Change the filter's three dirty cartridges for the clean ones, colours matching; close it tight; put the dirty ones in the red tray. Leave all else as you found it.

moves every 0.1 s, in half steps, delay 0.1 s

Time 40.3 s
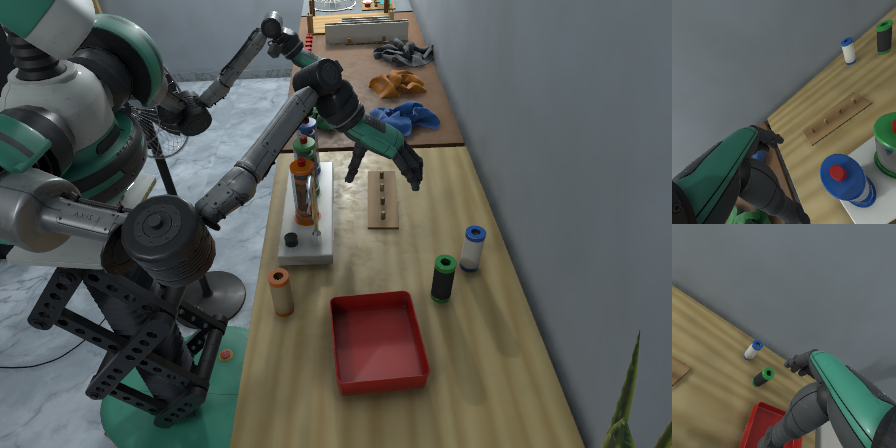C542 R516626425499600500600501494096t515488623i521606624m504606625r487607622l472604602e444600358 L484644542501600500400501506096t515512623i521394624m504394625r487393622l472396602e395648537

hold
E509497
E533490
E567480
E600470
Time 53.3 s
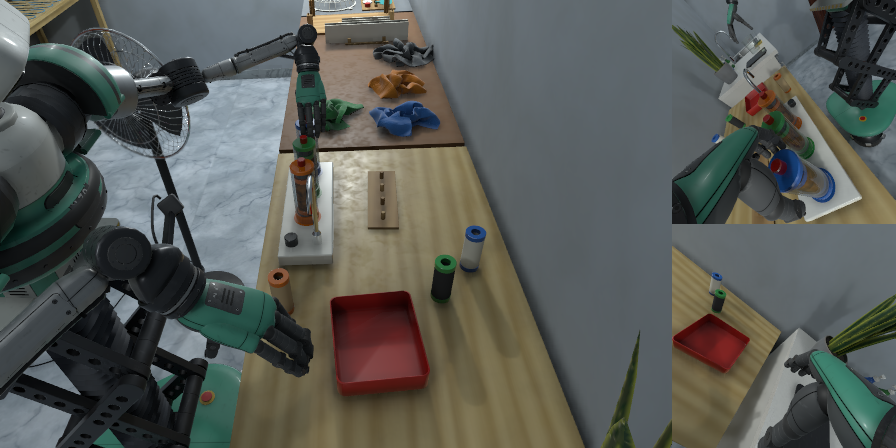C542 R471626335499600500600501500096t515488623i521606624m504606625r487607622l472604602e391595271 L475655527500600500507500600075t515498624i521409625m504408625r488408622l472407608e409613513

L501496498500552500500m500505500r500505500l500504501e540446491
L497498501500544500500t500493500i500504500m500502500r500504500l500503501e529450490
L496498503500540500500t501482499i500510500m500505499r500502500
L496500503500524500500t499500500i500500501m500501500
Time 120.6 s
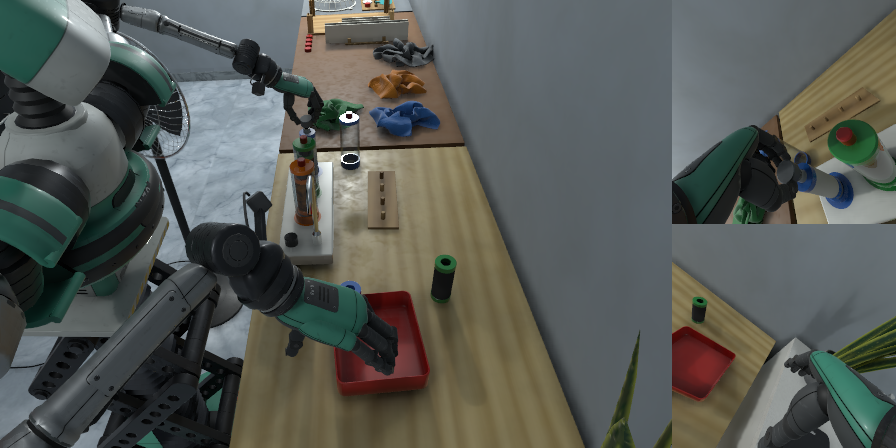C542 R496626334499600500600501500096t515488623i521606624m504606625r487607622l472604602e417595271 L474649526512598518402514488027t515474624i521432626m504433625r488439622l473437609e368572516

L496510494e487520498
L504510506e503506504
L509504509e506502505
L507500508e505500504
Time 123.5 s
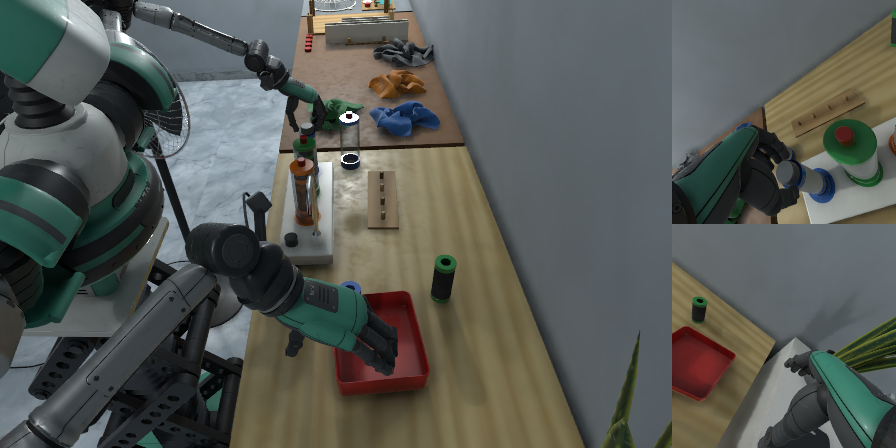C542 R496626334499600500600501500096t515488623i521606624m504606625r487607622l472604602e417595271 L475654526500600500401500486044t514483624i521424625m504423625r488425622l472423609e375571518

L500476500
L500460500
L500454500t501500500
L498462499
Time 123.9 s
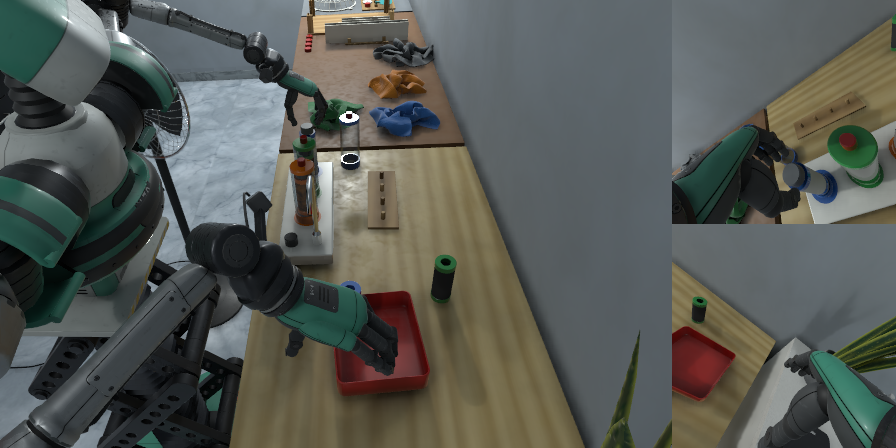C542 R496626334499600500600501500096t515488623i521606624m504606625r487607622l472604602e417595271 L475648526500600500401500486047t514484624i521423625m504422625r488421622l472420609e373569517

L500480500
hold
hold
L500500500
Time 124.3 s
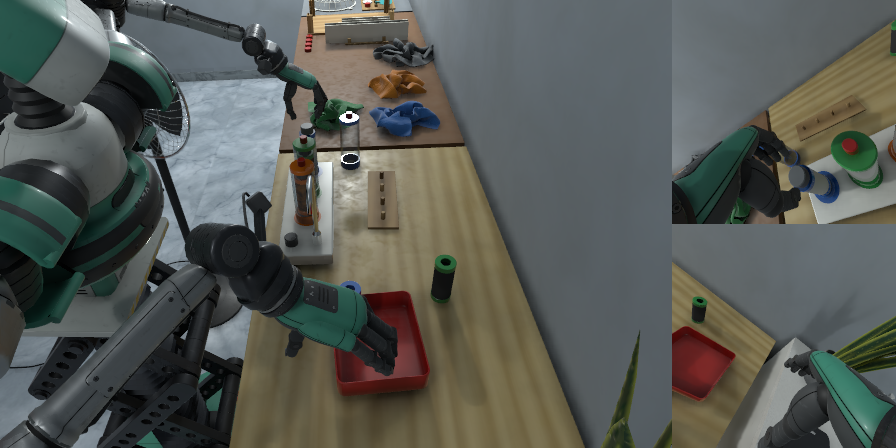C542 R496626334499600500600501500096t515488623i521606624m504606625r487607622l472604602e417595271 L475645526500600500401500486047t515484624i521423625m504422625r488421622l472420609e372569517

B497500500
B487500500
B471501500
B457501501
B451501501
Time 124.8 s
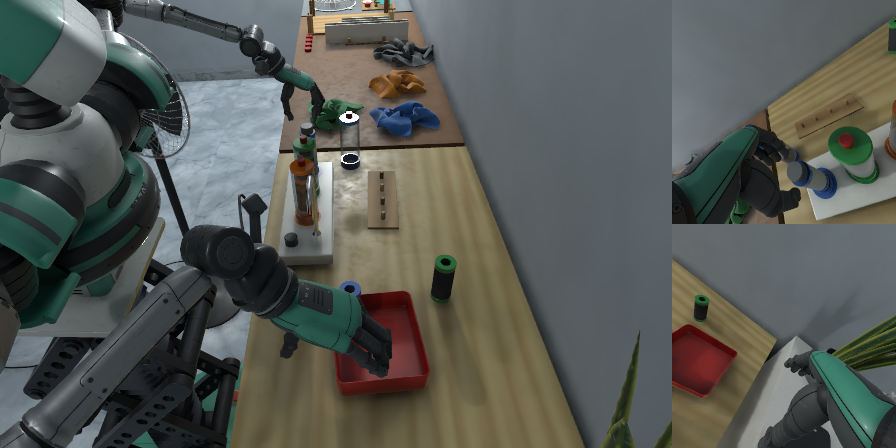C542 R493627334498600500600502500096t515488623i521606624m504606625r487607622l472604602e411595271 L472646526499600500401499486047t515484624i521423625m504422625r488421622l472420609e367569517

B454501501
B466501500
B483500500
hold
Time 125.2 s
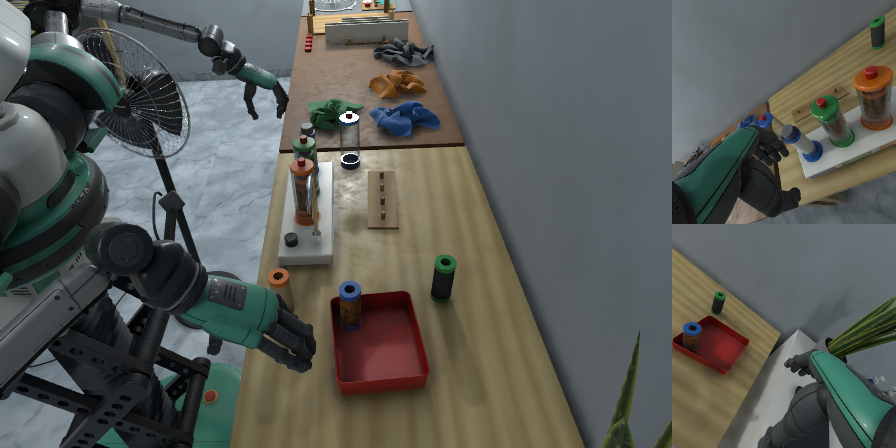C542 R470625335500600500600500500096t515488623i521606624m504606625r487607622l472604602e393595272 L448644527501600500401501486047t515484624i521423625m504422625r488421622l472420609e347569517

hold
hold
hold
hold
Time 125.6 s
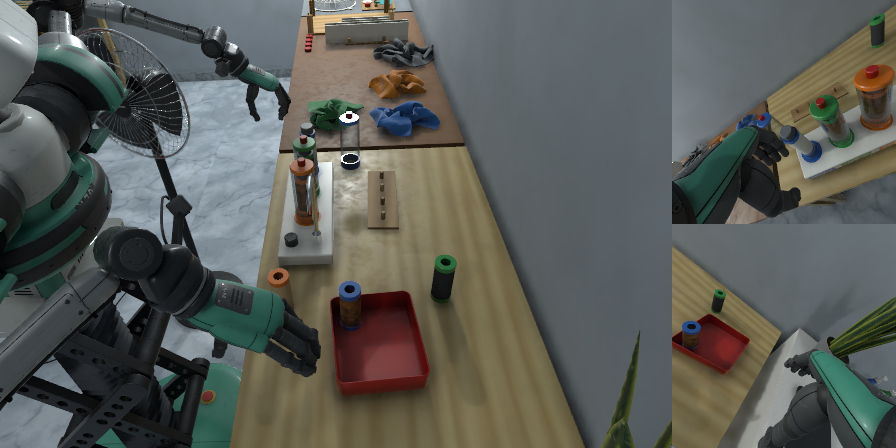C542 R473627335499600500600501500096t515488623i521606624m504606625r487607622l472604602e392595271 L451645527499600500401499486047t515484624i521423625m504422625r488421622l472420609e347569517

hold
hold
hold
hold
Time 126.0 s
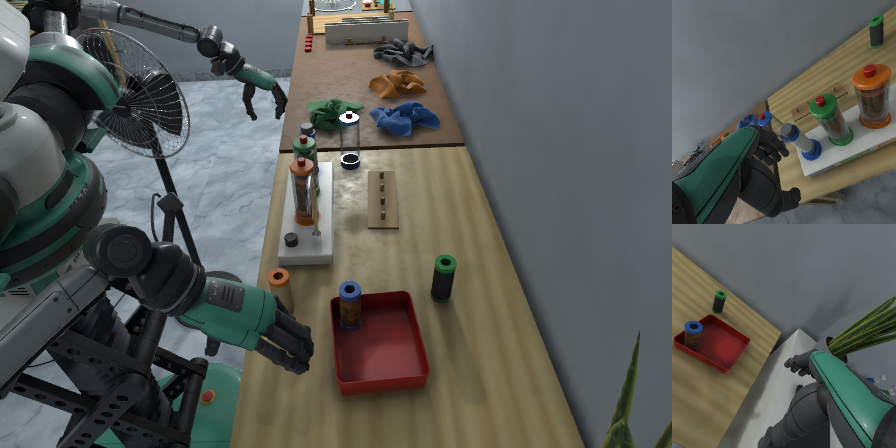C542 R471626335500600500600500500096t515488623i521606624m504606625r487607622l472604602e392595271 L449645527500600500401500486047t515484624i521423625m504422625r488421622l472420609e347569517

hold
L524496510500494500500t500505500i500495500m500496500r500496500l500495500
L554494522500486500500t500510500i500489500m500490500r500490500l500490500
L581490531500478500500t500514500i500486500m500486500r500487500l500488498
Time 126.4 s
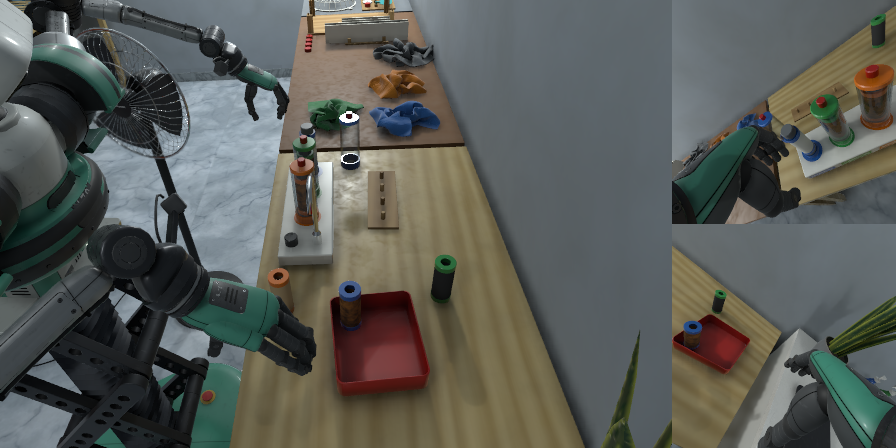C542 R471626335499600500600501500096t515488623i521606624m504606625r487607622l472604602e392595271 L453644528500600500401500483051t515486624i521420625m504420625r488419622l472417609e351571520

L594486535500474500500
L600484538501474498500l500496499
L600486538503474499500
L600492538503474499500
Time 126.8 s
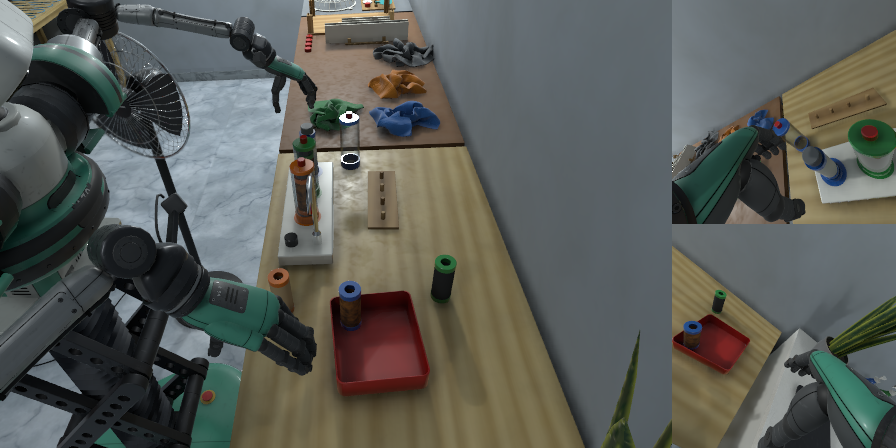C542 R472626335499600500600501500096t515488623i521606624m504606625r487607622l472604602e392595271 L470642535500600499405499468075t515498624i521408625m504408625r488408622l473409609e364578524

L601502539503474499500
L600516538501472498500
L592530534501474498500
L575540528503478499500
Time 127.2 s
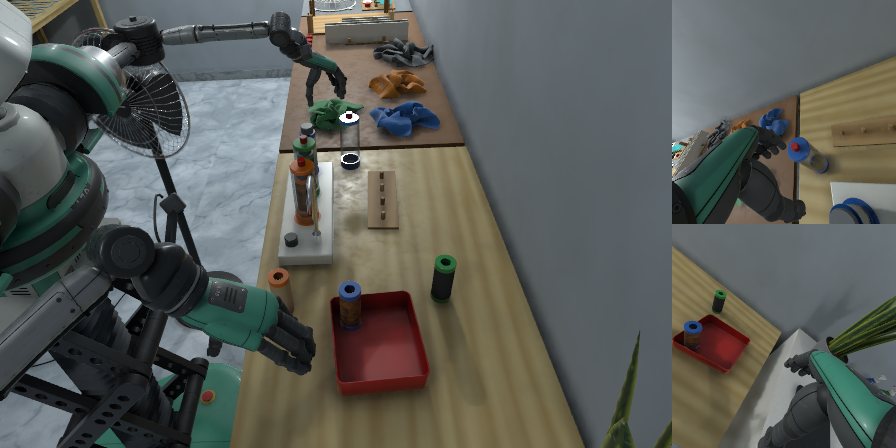C542 R471626335499600500600501500096t515488623i521606624m504606625r487607622l472604602e392595271 L493644544500600499415499448076t515499624i521408625m504407625r488408622l472406607e390601524

L556540518503482499500
L529524510
L509508504503496499500
hold
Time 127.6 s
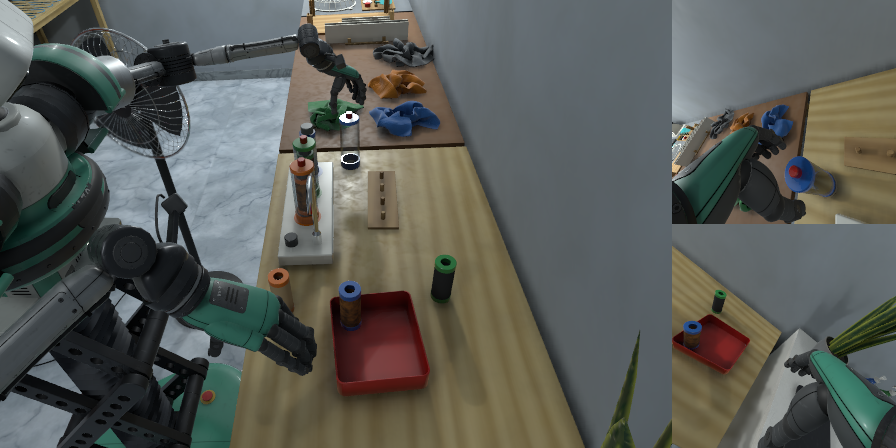C542 R472626335499600500600501500096t515488623i521606624m504606625r487607622l472604602e392595271 L503650547499600499420499440076t515499624i521408625m504407625r488408622l472406607e399607520

L500498500503500499500
L500498500
hold
L500502500
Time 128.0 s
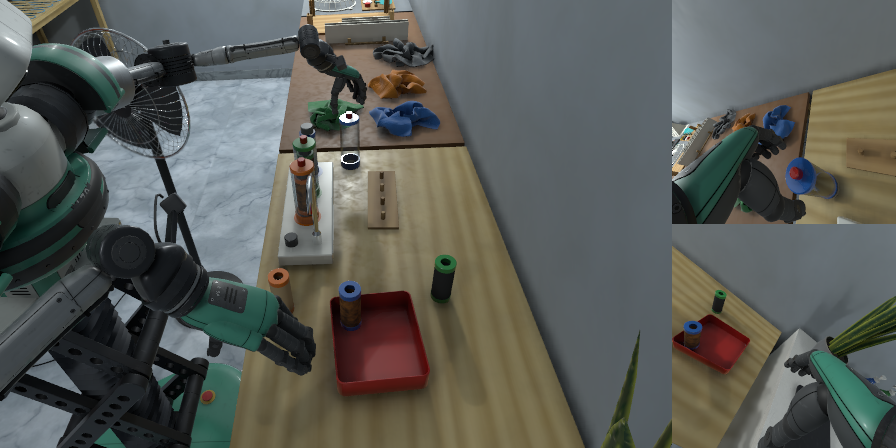C542 R471626335499600500600501500096t515488623i521606624m504606625r487607622l472604602e392595271 L503650547500600500421500439076t515499624i521408625m504407625r488408622l472406607e399607520

L500520500
L502538501
L502548501
L502550501t500495500i500504500m500503500r500502500l500505502e504508497
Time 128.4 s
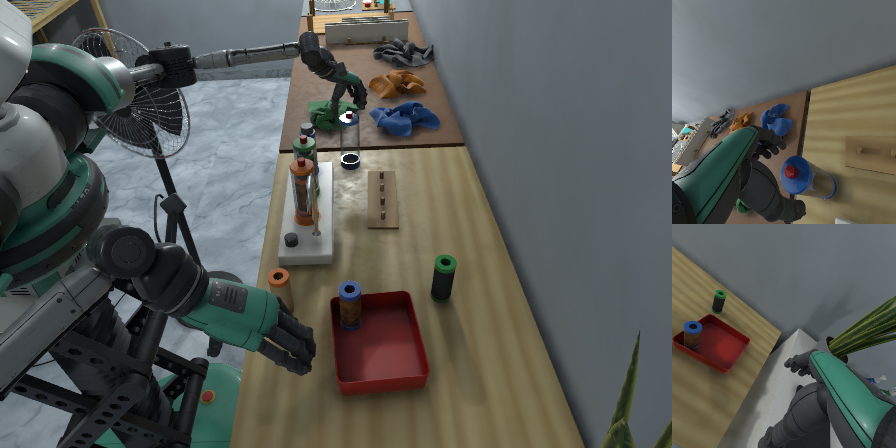C542 R471626335499600500600501500096t515488623i521606624m504606625r487607622l472604602e392595271 L504657547500600500421500439076t515499624i521408625m504407625r488408622l472406607e400609519

L502548501t500494500i500506500m500505500r500504500
L502538501
L500524500t500495501m500501500r500504500
L500508500t500499500m500502500
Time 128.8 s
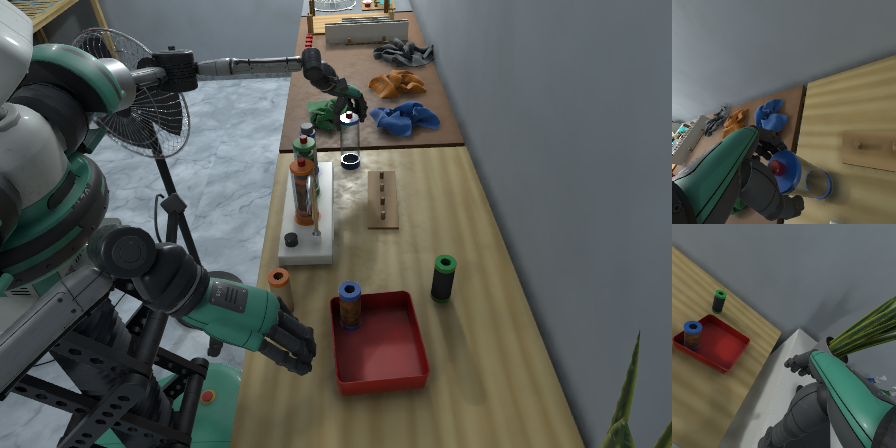C542 R471626335499600500600501500096t515488623i521606624m504606625r487607622l472604602e392595271 L504665548500600500421500439065t515493624i521414625m504412625r488411622l472410609e400610519

hold
Lt500499500i500504500m500503500r500502500l500501500
Lt500493500i500509500m500507500r500507500l500507500
Lt500490500i500506500m500511500r500511500l500511500
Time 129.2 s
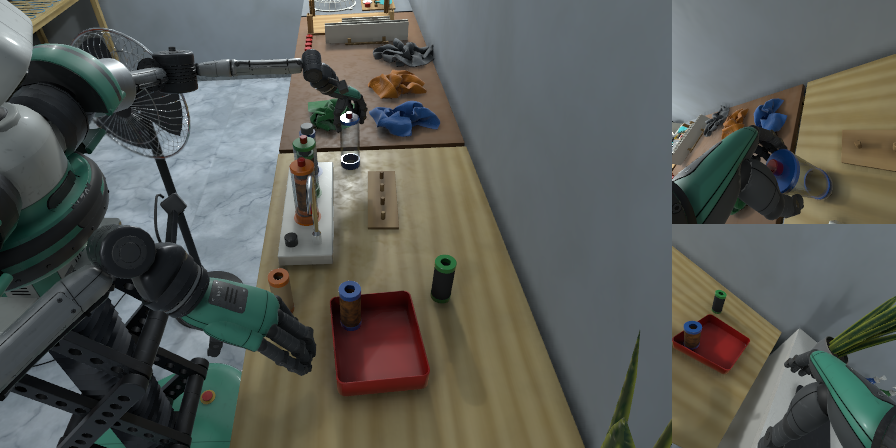C542 R471626335499600500600501500096t515488623i521606624m504606625r487607622l472604602e392595271 L504665548500600500421500439059t515490624i521418625m504415625r488415622l472413610e401611518

Lt500495500i500505500m500505500r500505500l500506500
Lt500502500i499500500m500505500r500505500l500504500
Lt500488499i499507500m500503499r500503500l500503500
Lt503462491i499520497m501510498
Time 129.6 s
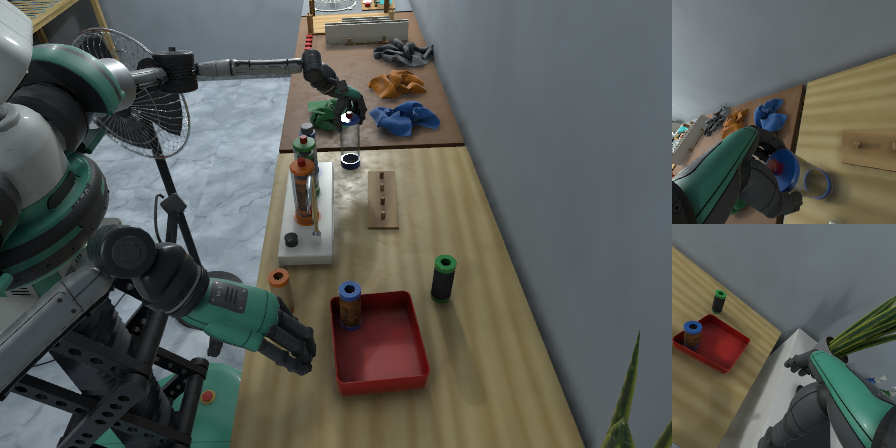C542 R471626335499600500600501500096t515488623i521606624m504606625r487607622l472604602e392595271 L504665548500600500421500439054t515489624i521420625m504421626r488423622l472421610e401611518

Lt506441475i499531492m501515495
Lt507440470i499535489m501518494
Lt507443473i499537489m501521494r500502500l500501500
Lt506450478i500534491m501521494r500504500l500503500
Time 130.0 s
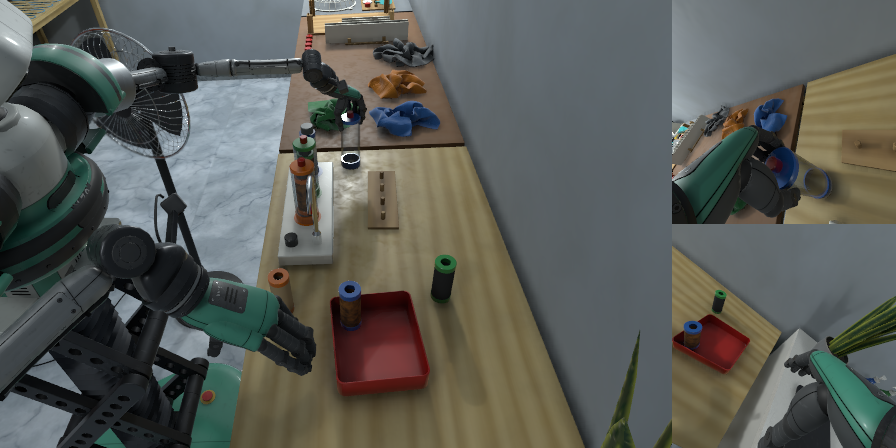C542 R471626335499600500600501500096t515488623i521606624m504606625r487607622l472604602e392595271 L504665548500600500421500439049t515483624i520418625m504420625r488425622l472423609e401611518

Lt504456484i500530493m501518496
Lt503463489i499526495m500515497
L500496500t502471492i499521496m500513497
L500472500t501479496i499517498m500510498
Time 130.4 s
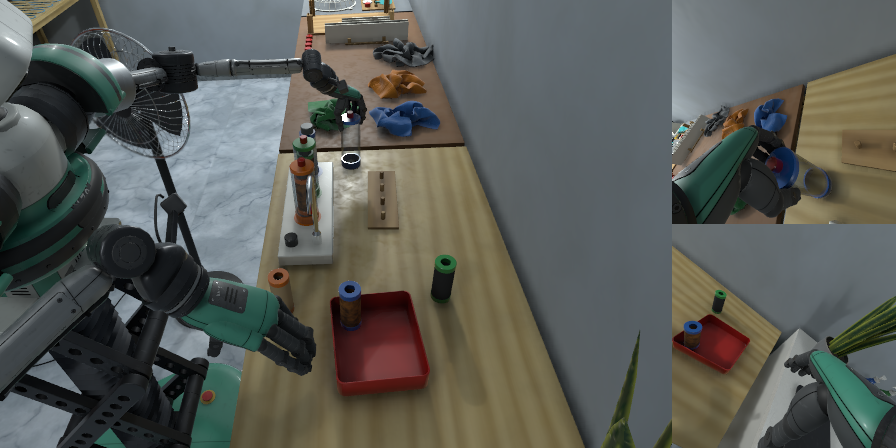C542 R471626335499600500600501500096t515488623i521606624m504606625r487607622l472604602e392595271 L504665548500600500421500439049t515484624i521419626m504420626r488428622l472426609e401611518

L500442500500496500500t500487498i500512499m501508499
L495416497500488500500t500492499i500509499m500506499
L489400495500480500500t501488499i500510499m500507499
L479394492500474500500t501481497i499513498m500508498
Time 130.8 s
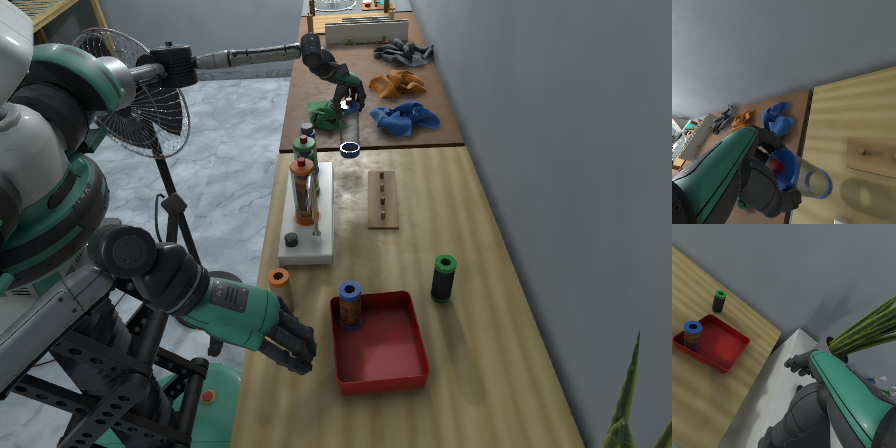C542 R472626335499600500600501500096t515488623i521606624m504606625r487607622l472604602e392595271 L503650547500600500426500433051t515487625i522420625m504421626r488429622l472426609e400607520

L470394490500472500500t503468493i499518497m501510498
L459398484500472500500t504458487i499523495m501513496
L451402483500472500500t504458487i499524495
L442408478500472500500l500501500
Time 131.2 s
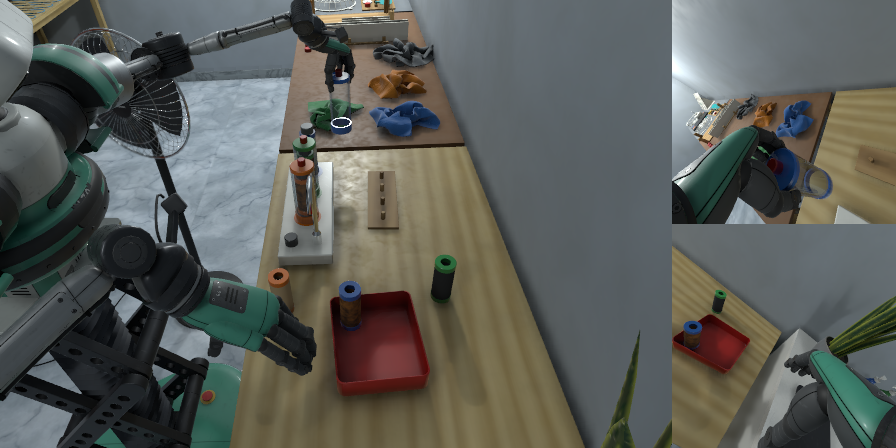C542 R472626335499600500600501500096t515488623i521606624m504606625r487607622l472604602e392595271 L496631545501600501439501421049t515486624i522420625m504421626r488429622l472426609e398602521

L434416476499472502500t503462489i499523495m500513497
L426426473499474502500t503467491i499521496m500513497
L421440470499474502500t502472494i499518497m500511498
L423468471499476502500t502477496i499515498m501509498
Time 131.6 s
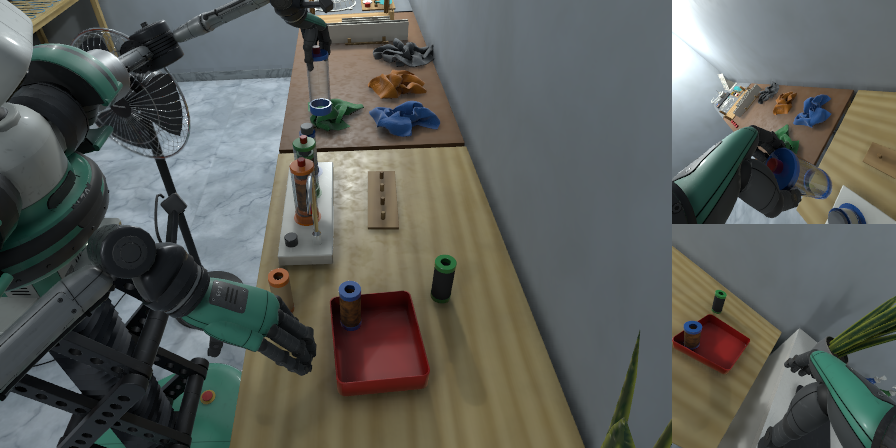C542 R472626335499600500600501500096t515488623i521606624m504606625r487607622l472604602e392595271 L482614539501600501456501410050t515485624i521420626m503421626r488429622l472427609e392597524

L434492476499482502500t501481496i500513498m501508498
L460502487499490502500t501483497i500512498
hold
Lt502474495i499516497m500509498
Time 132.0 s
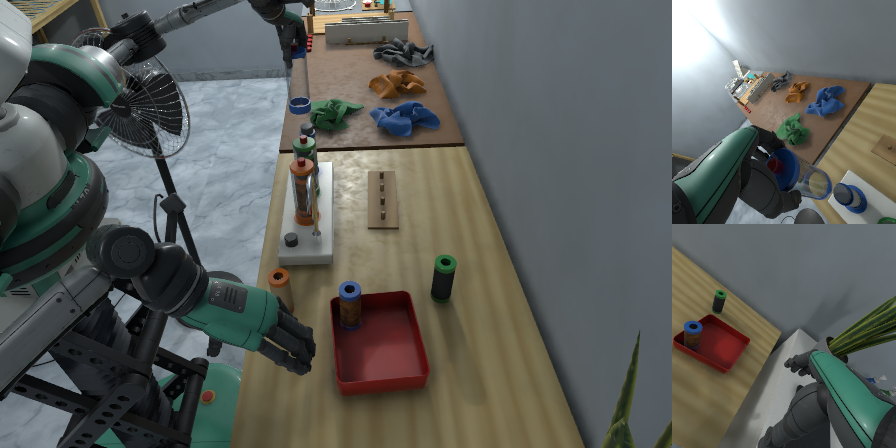C542 R471626335499600500600501500096t515488623i521606624m504606625r487607622l472604602e392595271 L471612535501600501466501406051t515487624i522421625m504422625r488429622l472427609e382592526

Lt503462490i499522496m500512497
L502502496t504458487i499524495m500513497
L507506481t504459488
L515512465t504461489
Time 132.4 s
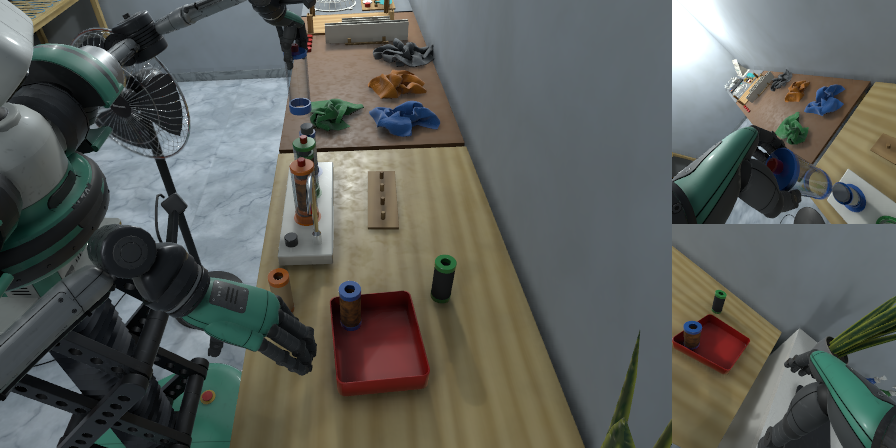C542 R471626335499600500600501500096t515488623i521606624m504606625r487607622l472604602e392595271 L472612534500600500466500406049t515485624i522420625m503421626r488429622l472427609e384593525

L519518460t503464490i499523496
L517522466t503468492i499520496m501512497
L509526478t502473494i499517497m501510498
L503530488t502477496i499515498m501509498
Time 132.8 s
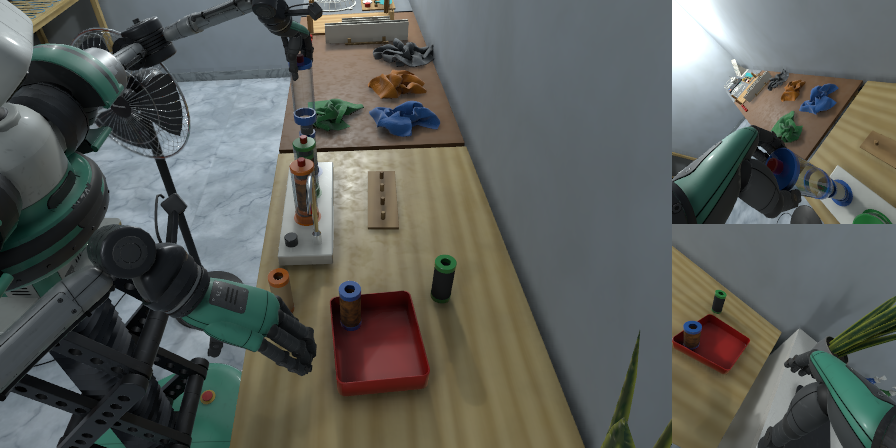C542 R472626335499600500600501500096t515488623i521606624m504606625r487607622l472604602e392595271 L475616527500600501466500406050t515486624i522420625m504421626r488429622l472427609e387595525

L499532497t502479496i499514498m500508498
L498534499t502480497i499513499
L500538500498500499500i499514498
L500542500t502472494i499518497m501510498
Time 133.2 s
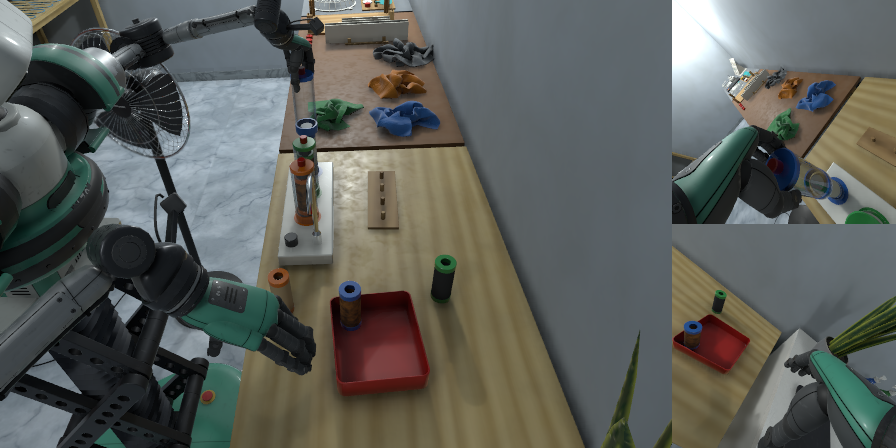C542 R471626335499600500600501500096t515488623i521606624m504606625r487607622l472604602e392595271 L475624527500600500466500406050t515486624i521420626m503421625r488429622l472427609e386596525

L500554500t503465491i499521496m501511498
L498568499t503463490i499522496m501512498
L498576499m500512497
L500574500t503465491
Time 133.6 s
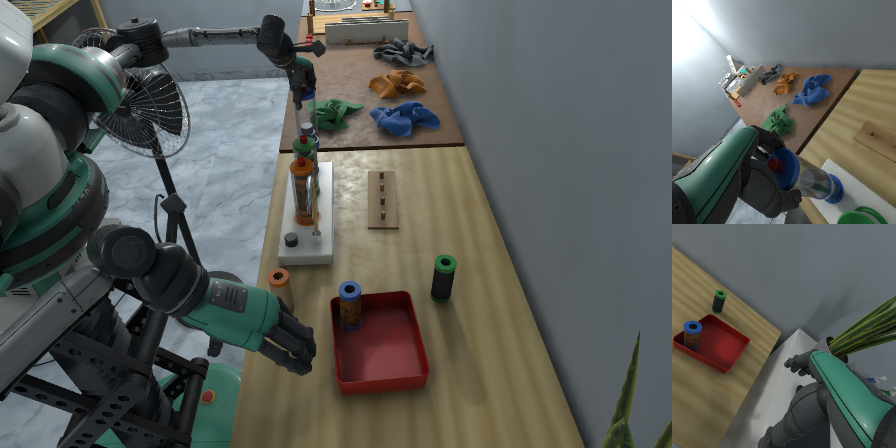C542 R471626335499600500600501500096t515488623i521606624m504606625r487607622l472604602e392595271 L475637527500600500466500406050t516486624i521420626m504421626r488429622l472427609e384595525

L500572500t502467492i499521496
L498566499t502471494i499518497m501511498
L498550499t501474495i500517498m501509498
L500534500t501476496i500515498
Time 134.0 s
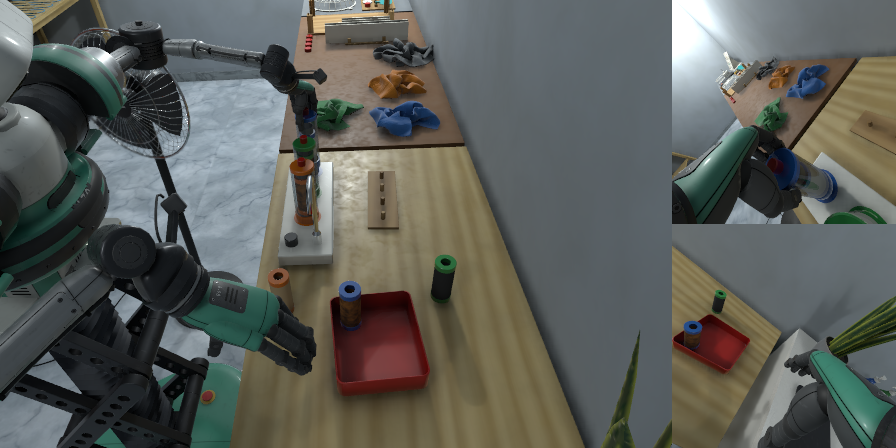C542 R472626335499600500600501500096t515488623i521606624m504606625r487607622l472604602e392595271 L475652527500600500466500406050t516486624i521420626m503421626r488429622l472427609e383597525

L500516500t501478496
Li499514498m501508498
Lt503476495i499515497
Lt503470494i499518497m500510498
L501504498499502502500t504465491i499521496m500512497
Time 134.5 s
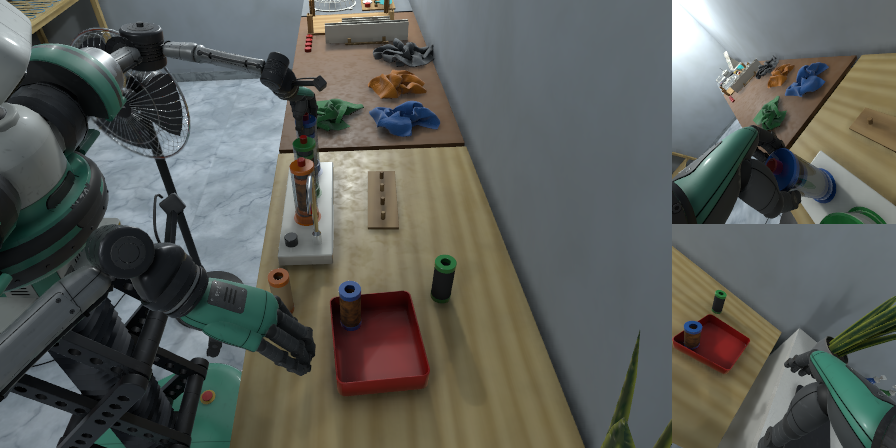C542 R471626335499600500600501500096t515488623i521606624m504606625r487607622l472604602e392595271 L475654527501600500466500406050t514486624i521421625m504422625r488429622l472427609e384598525

L501504498500512500500t504462490i499522496
L502504501500528500500
L502506501499560502500t504463490
L502506501497590501500t504465491i500521496e440440504
